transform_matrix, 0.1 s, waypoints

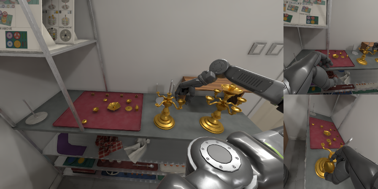R 210 -549 244, -1 22 -98, 100 8 1, 24, tips 14 19 124, 15 71 126, 7 45 62, -10 43 56, -22 42 51. L 436 122 366, -30 -63 -71, -78 59 -20, 40, tips 15 -20 124, 21 -74 125, 4 -74 125, -12 -75 122, -27 -77 109. Base. Head -47 33. Camera 60 -67 585, 56 -61 -56, -73 -68 1
right matrix: -0.075 0.997 -0.010 0.210 0.973 0.075 0.219 -0.549 0.219 0.007 -0.976 0.244; gripper: 0.024; thumb: 0.014 0.019 0.124; index: 0.015 0.071 0.126; middle: 0.007 0.045 0.062; ring: -0.010 0.043 0.056; little: -0.022 0.042 0.051
left matrix: -0.547 -0.781 -0.300 0.436 -0.499 0.592 -0.632 0.122 0.672 -0.196 -0.714 0.366; gripper: 0.040; thumb: 0.015 -0.020 0.124; index: 0.021 -0.074 0.125; middle: 0.004 -0.074 0.125; ring: -0.012 -0.075 0.122; little: -0.027 -0.077 0.109
base: 0.000 0.000 0.000
head: -0.819 0.577

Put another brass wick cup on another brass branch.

right matrix: -0.071 0.997 -0.016 0.209 0.973 0.073 0.218 -0.548 0.218 0.000 -0.976 0.243; gripper: 0.009; thumb: 0.016 0.031 0.122; index: 0.016 0.060 0.123; middle: 0.007 0.044 0.063; little: -0.021 0.041 0.051
left matrix: -0.547 -0.782 -0.300 0.436 -0.500 0.592 -0.632 0.123 0.672 -0.196 -0.714 0.365; thumb: 0.015 -0.019 0.124; middle: 0.004 -0.073 0.125
base: 0.000 0.000 -0.001
head: -0.812 0.578
